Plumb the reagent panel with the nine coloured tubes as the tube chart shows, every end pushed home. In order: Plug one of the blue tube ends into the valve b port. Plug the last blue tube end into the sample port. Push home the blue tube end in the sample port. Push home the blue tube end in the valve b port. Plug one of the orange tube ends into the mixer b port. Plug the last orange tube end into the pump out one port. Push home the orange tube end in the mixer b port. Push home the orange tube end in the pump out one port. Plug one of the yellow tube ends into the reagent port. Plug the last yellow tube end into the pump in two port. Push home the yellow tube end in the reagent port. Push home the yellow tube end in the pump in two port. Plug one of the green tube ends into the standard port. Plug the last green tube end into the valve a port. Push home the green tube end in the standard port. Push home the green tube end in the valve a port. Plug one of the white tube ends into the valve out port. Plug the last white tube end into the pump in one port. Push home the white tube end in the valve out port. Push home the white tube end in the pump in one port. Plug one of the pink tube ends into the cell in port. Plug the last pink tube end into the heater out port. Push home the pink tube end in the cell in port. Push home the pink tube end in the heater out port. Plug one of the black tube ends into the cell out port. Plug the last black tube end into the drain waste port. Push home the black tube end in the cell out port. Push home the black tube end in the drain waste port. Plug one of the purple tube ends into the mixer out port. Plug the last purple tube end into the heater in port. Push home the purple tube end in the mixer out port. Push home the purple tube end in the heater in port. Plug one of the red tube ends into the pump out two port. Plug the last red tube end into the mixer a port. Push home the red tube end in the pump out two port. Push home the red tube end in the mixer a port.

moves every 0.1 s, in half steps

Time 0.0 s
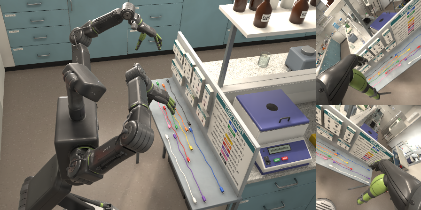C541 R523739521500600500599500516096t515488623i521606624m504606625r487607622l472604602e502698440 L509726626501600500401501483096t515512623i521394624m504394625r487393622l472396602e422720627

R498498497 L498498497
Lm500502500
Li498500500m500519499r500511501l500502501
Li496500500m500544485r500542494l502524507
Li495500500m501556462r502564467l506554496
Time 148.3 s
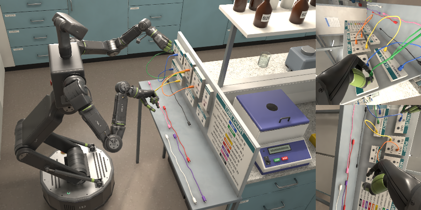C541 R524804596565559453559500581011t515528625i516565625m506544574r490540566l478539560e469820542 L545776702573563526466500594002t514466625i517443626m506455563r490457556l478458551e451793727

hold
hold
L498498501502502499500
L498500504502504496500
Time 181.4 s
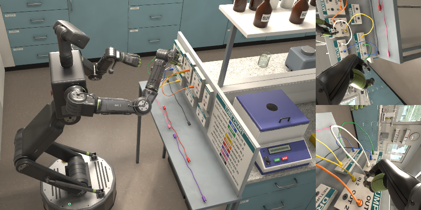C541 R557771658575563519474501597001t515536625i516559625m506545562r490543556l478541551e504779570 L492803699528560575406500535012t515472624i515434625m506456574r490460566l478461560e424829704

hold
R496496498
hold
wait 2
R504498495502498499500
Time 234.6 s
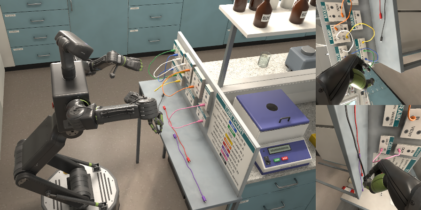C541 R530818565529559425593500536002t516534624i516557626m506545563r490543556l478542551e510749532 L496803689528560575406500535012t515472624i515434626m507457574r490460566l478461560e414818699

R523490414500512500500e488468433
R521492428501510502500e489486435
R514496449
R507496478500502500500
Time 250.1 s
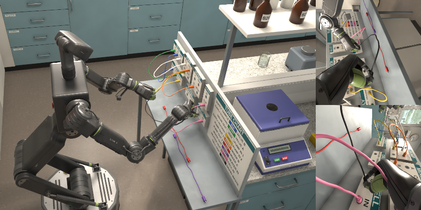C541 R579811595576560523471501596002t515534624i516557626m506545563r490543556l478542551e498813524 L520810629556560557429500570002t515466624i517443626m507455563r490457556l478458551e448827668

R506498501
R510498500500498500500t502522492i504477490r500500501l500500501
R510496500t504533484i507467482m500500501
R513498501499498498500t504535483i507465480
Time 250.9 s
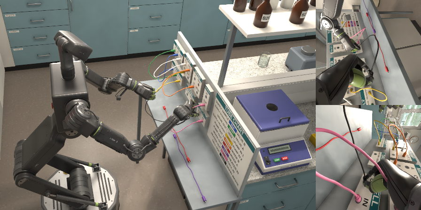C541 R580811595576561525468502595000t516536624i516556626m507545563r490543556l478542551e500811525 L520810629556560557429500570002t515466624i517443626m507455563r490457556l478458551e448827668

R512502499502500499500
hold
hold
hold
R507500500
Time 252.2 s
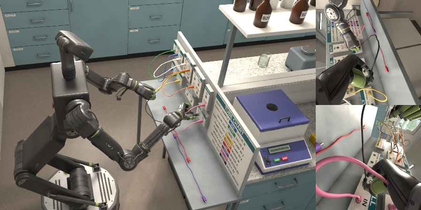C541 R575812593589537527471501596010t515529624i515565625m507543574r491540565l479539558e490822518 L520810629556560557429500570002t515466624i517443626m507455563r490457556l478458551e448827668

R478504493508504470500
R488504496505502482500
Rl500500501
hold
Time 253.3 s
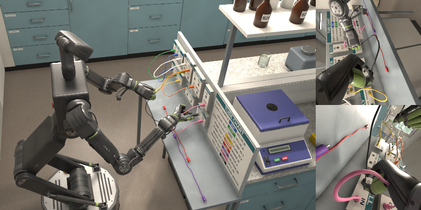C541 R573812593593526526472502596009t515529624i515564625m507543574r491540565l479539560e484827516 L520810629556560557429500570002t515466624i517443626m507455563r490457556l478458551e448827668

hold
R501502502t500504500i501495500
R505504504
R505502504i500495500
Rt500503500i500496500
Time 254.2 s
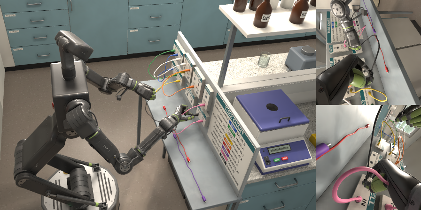C541 R575813593593526526472502596000t516536624i516557625m507543574r491540565l479539560e484827516 L520810629556560557429500570002t515466624i517443626m507455563r490457556l478458551e448827668

R509492503t500501500i500498500m499500500r499500500l501500500
R511498502t500504499i500496499m500500499r500500499l500500499
Rt500505499i501496499m500500498r500501498l500500498
R510498500t500506498i501495498m500500497r500500497l500500497
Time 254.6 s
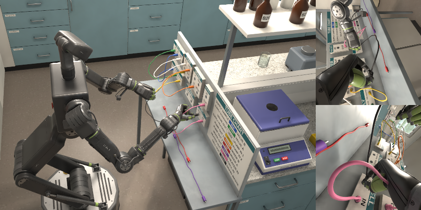C541 R576812594593526527472502596000t516536624i516553625m506543573r490540564l478539558e485827518 L520810629556560557429500570002t515466624i517443626m507455563r490457556l478458551e448827668

Rm500500497r500500497
Rm500500497r500501497l501501498
hold
R509498503
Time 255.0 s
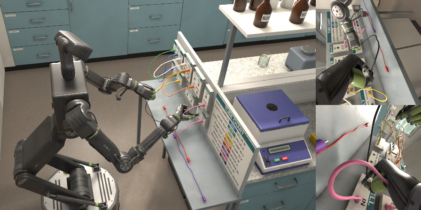C541 R576812594593526527472502596000t516536624i517553624m506543569r490541560l479540555e485827518 L520810629556560557429500570002t515466624i517443626m507455563r490457556l478458551e448827668

R511496505
R515496504
R519498504
R521500502
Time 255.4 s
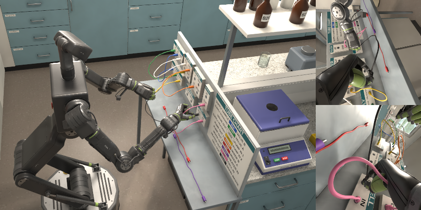C541 R576812594593526527472502596000t516536623i517553624m506543568r490541560l479540555e486826518 L520810629556560557429500570002t515466624i517443626m507455563r490457556l478458551e448827668

R522500504
Rm500501499l500500499
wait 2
R521500502
hold
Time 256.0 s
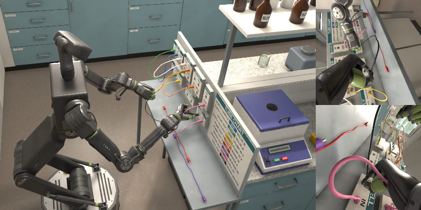C541 R576812594593526527472501596000t517536623i517553624m506544568r490541560l479540554e486826519 L520810629556560557429500570002t515466624i517443626m507455563r490457556l478458551e448827668

R524500503
R527500504
hold
hold
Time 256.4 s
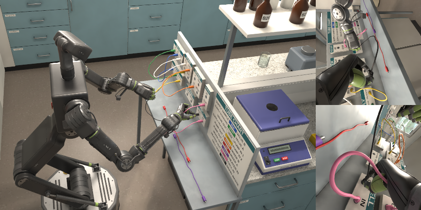C541 R577812595593526527472501596000t516536623i517553624m506544568r490541560l479540554e487826519 L520810629556560557429500570002t515466624i517443626m507455563r490457556l478458551e448827668

hold
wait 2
R513502501t499505499i500497499 L513502477502516503500
R506500501t499500500i499503500m500500502r500500502l500500502 L524502450506536505500
R503498501t499494501i499510501l501498503 L532502430507550507500
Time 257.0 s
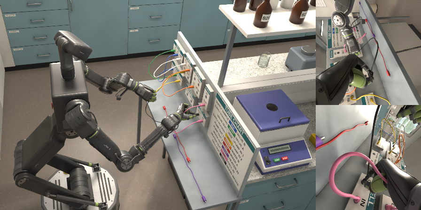C541 R577812594593526526472502596000t516536624i517554624m506544568r490541560l479540554e486826519 L522810624562560551438497578002t515466624i517443626m507455563r490457556l478458551e449826667

R497496499t499492501i499512501m500498505l501498503 L534502423507556510500
R486492497t499491501i499512501r500500502l501499503 L545500435506550508500
R472488490i499505501m500499504r500500502l500500502 L559498455503540505500
R452476480t500498500 L576498487502526503500e536456510
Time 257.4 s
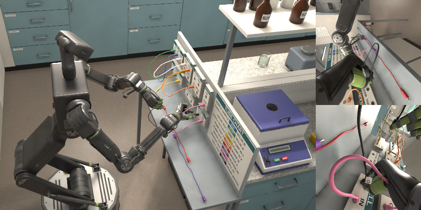C541 R575811594593526526472502596012t515528624i515566625m507543573r490541563l479539558e485827517 L534811609572562530469489595002t515466624i517443626m507455563r490457556l478458551e457820666

R436468471499502503500r500500502l500500501 L595496515e537446518
R421466467498506508500t500501500m500501501l500500501 L604496535e534450511
R410470465497512514500 L604496542
R402476463496520519500r500499501e468522493 L590496547
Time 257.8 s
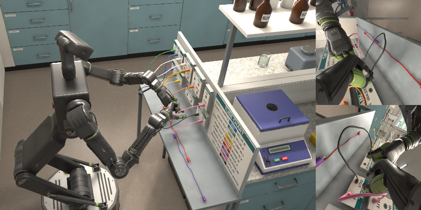C541 R559805587592531522477501597012t515528624i515566626m507543574r490541565l479539559e479830511 L555811614573563527475488596002t515466624i517443626m507455563r490457556l478458551e465809668

R400484460497526524500e472522505 L577496549
R412488456497534524500e478520510 L556496539
R432492447499540523500e485514517 L537496526499500498500
R459496436501548519500 L519496514
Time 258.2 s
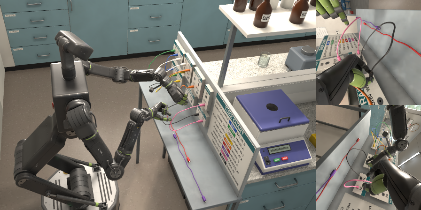C541 R540803576589546500500500600011t515528624i515566626m507544574r490540566l479539559e473834512 L568811622573562527475489596002t515466624i517443626m507455563r490457556l478458551e469804667

R480500429503556515500
R492500425503562515500
R495500426505562514500
R496500435503554512500
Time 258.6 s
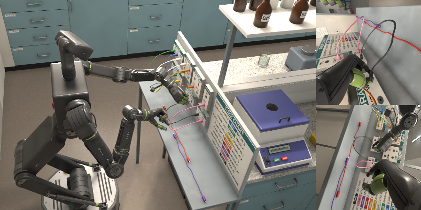C541 R537803559576555466541499591011t515528624i515566626m507544574r490540566l479539559e473835516 L569811622574562527475489596002t515466624i517443626m507455563r490457556l478458551e469804667

R497500446502544511500
R498498470501524504500
R500498490498508501500
R500498500498502501500
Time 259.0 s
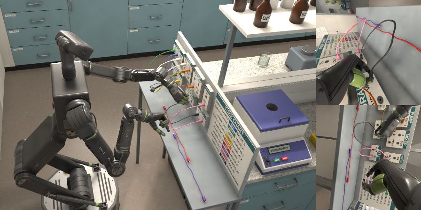C541 R537804550565559453559500581011t515528624i515566626m507544574r490540566l479539559e475834518 L569811622574562527475489596002t515466624i517443626m507455563r490457556l478458551e469804667

hold
hold
hold
hold
L504498502
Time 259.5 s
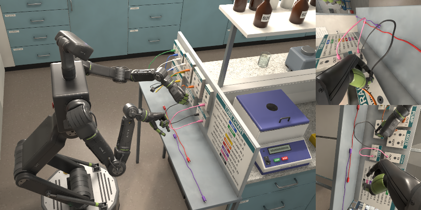C541 R537804551565559452559501581011t515528624i515566626m507544574r490540566l479539559e475834518 L569811623574562527475489596002t515466624i517443626m507455563r490457556l478458551e469804667

L509498506
L509496506501500502500
L508496504
L507498503500498500500
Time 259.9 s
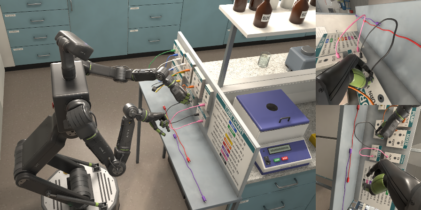C541 R537804551565559452559501581011t515528624i515566626m507544574r490540566l479539559e475834518 L571811623573563527475488596002t515466624i517443626m507455563r490457556l478458551e470802666

L505498504
hold
R498498501
hold
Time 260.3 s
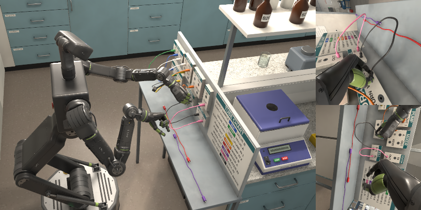C541 R537803551565559452559501581011t515528624i515566626m507544574r490540566l479539559e475834518 L571811623573562527474488596002t516467624i517444626m507455563r490457556l478458551e470802665

hold
L506498505500498500500t501476491i504523490m500500501r499500501
L510498508t503465484i506533482
L510498510t503463482i507535480
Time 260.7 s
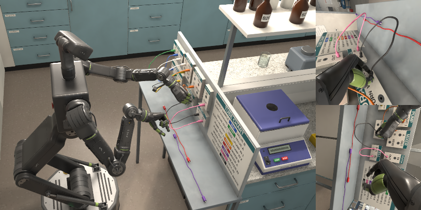C541 R536803551565559452559501581011t515528624i515566626m507544574r490540566l479539559e475834518 L572811624573563528473488596001t516466624i516444626m507455564r490457556l478458551e470802665

L511500512m500500499
L513500513500502500500r500500499
L513500513
L512500514
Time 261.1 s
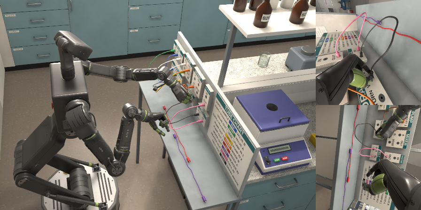C541 R536803550565559452559501581011t515528624i515566626m507544574r490540566l479539559e475834518 L573810624573563527475488596001t517465624i516444626m507455563r490457556l478458551e471801665

hold
hold
hold
L506500508t500473488i505528486
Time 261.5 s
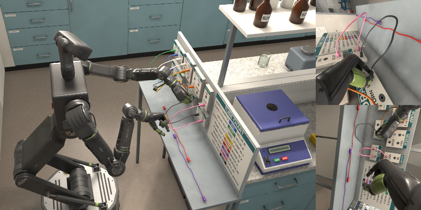C541 R536803550565559452559501581011t515528624i515566626m507544574r490540566l479539559e475834518 L573810624573563526475489596000t517465624i516444626m507455563r490457556l478458551e471801665

L501498504t500490497i502510497
L499498503t500501500i500499500
L497498502501500497500t500503500i499497500
L488502501504500485500t500505500i499496500
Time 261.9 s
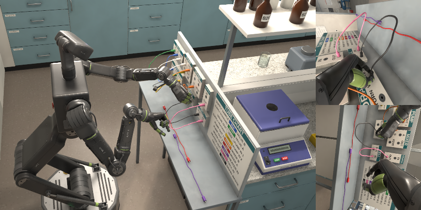C541 R537804551565559452559501581011t515528624i515566626m507544574r490540566l479539559e475834518 L572810624573562527474488596004t517467624i516441626m507455563r490457556l478458551e471801665

L479506498508500473500t499505500i499494499m500501505r500501502l500501501
L469508494510500464500t498503500m500501504r500502506l501502505
L468508493512500460500t498500500i499497500m500501508r500501505l500501504
L470510492510502462500r500501503l501501503
